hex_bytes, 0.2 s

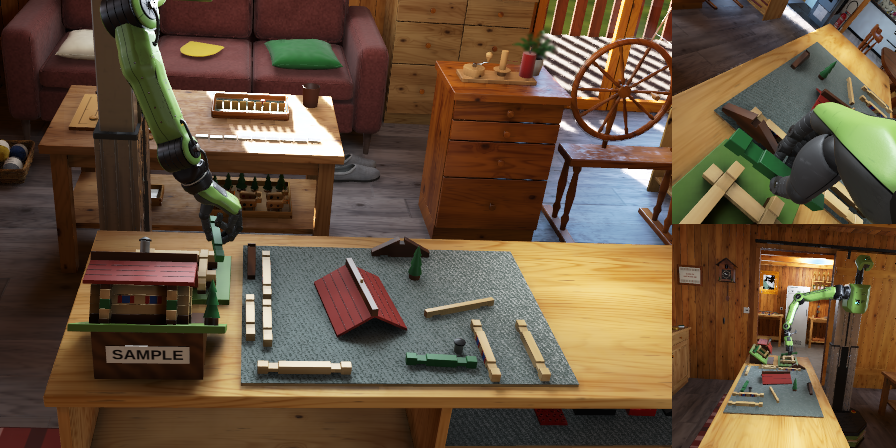R -185 917 1557, -12 99 -2, 96 12 25, 13, tips 15 32 124, 24 61 125, 6 61 125, -10 42 56. Base. Camera 1036, 4 49 87, 100 -8 0

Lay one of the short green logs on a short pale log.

800800800800800800FF88008008008008008008008008008008008006EE800803
